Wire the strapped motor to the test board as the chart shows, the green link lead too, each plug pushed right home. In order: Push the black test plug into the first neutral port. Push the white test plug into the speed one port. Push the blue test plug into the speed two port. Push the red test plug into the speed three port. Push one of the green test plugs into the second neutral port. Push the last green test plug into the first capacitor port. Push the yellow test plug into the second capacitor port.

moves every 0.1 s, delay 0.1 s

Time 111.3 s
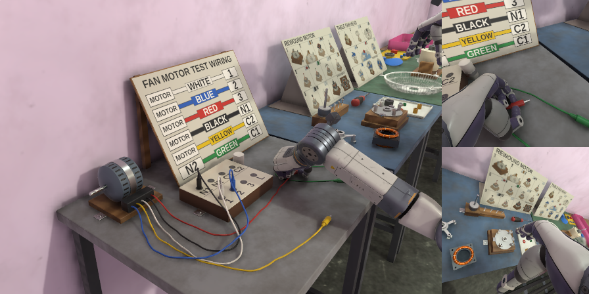C526 R649563533500600500470500595096t515488623i521606624m504606625r487607622l472604602e738521529 L552630480531587537576501435000t518465605i519444607m506456569r490460561l479460555e616617398

L500458500496502506500m500500497l500500498
L497453498495503509500t500496498i501504498m500500497r500499498l500500498e473490504
L493458496493504511500m500500497r500499498l500499498
L489470493491504513500t500495497i501505497
L486483491490505515500m500499498r499499499l500499499
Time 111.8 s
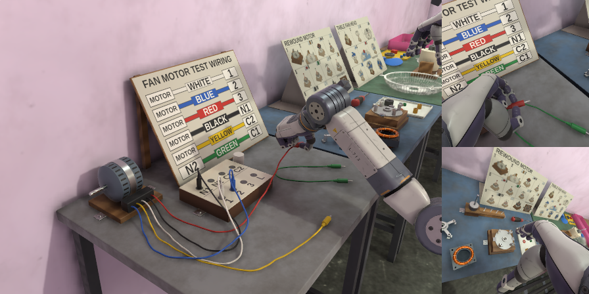C526 R649563533500600500470500595096t515488623i521606624m504606625r487607622l472604602e738521529 L550608478518595527572506431000t518465606i519444608m506456564r490459557l479460552e601611398

L485492490490505516500t500497499i500503499r499499499l500499499
L485496490490505515500t500498499m500499500l500499500
L485496490490505515500i500502499m500500501r500499501l500500501
L484496490491505516500m500500502
L484497489491505516500
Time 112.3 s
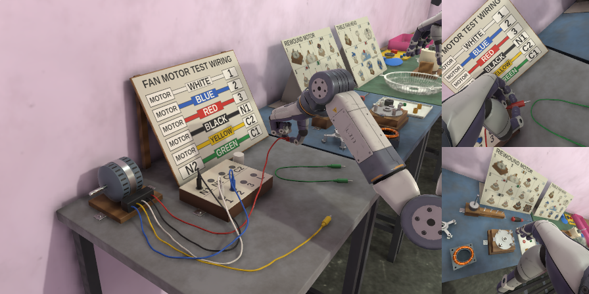C526 R649563533500600500470500595096t515488623i521606624m504606625r487607622l472604602e738521529 L541604473492599508563511423001t517465606i518443608m506455563r490458557l478458551e594605391

L484497489490505516500m500500502r500500501l501500501
L485498489490504516500t501497499i501504498
L485498489490504515500
L484498489490505515500
L484497489490505516500
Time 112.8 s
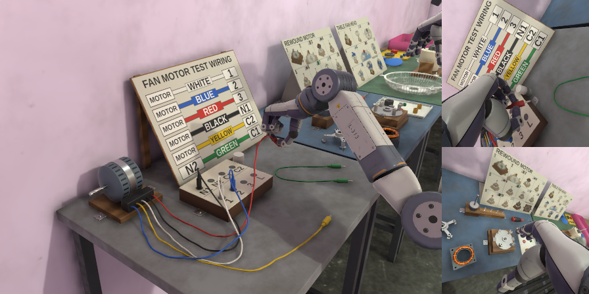C526 R649563533500600500470500595096t515488623i521606624m504606625r487607622l472604602e738521529 L532602466465593493553513416001t518466606i519444608m506455565r490457558l479459553e591600384

L485498489491505516500
L485498489491505516500
L484498489490504516500
L484498489490504515500
L484499489490505515500
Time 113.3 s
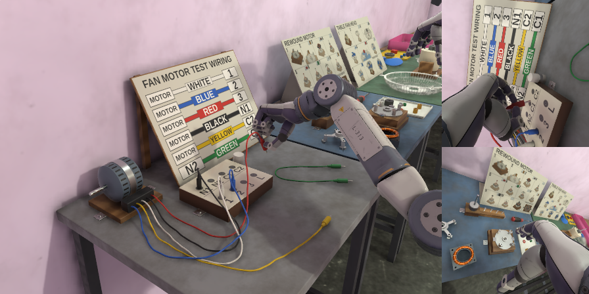C526 R649563533500600500470500595096t515488623i521606624m504606625r487607622l472604602e738521529 L523601460441579482543512410001t518466606i519444608m506455566r490457558l479459553e591597378

L484502489491505515500
L485509489491504515500
L487517492492504514500
L490523495493503512500
L493525497495503509500
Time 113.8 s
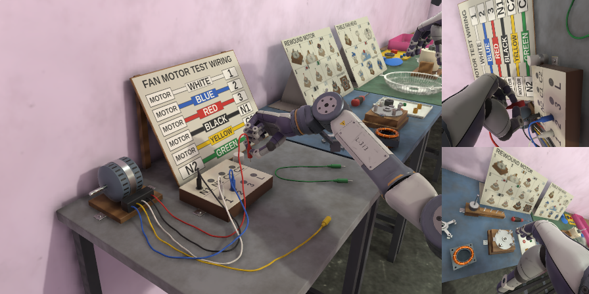C526 R649563533500600500470500595096t515488623i521606624m504606625r487607622l472604602e738521529 L514603455421557476533506406001t518466606i519444608m506455566r490457558l479459553e593595371

L495520498496502506500
L497514498
hold
hold
hold
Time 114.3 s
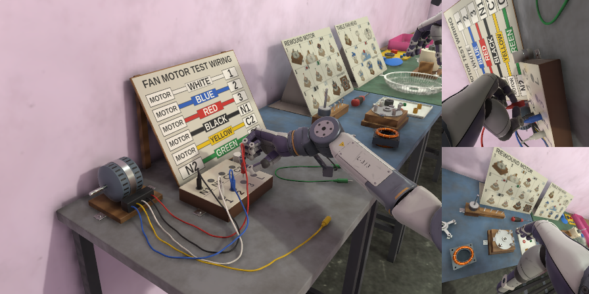C526 R649563533500600500470500595096t515488623i521606624m504606625r487607622l472604602e738521529 L512612454416548475530504405001t518466606i519444608m506455566r490457558l479459553e598598371

hold
hold
L501502501
L501504501
L501506501
L500507501
